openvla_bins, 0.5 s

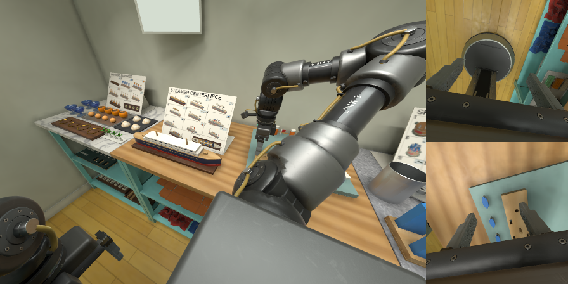R 200 22 619, 0 81 58, 34 -55 77, 75. L -228 265 252, 0 81 58, 45 -52 73, 110. Base. Head -63 35. Camera 489, 0 -81 -58

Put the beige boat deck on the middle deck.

221 139 127 128 124 126 173 128 128 128 128 128 128 255 128 128 128 128 128
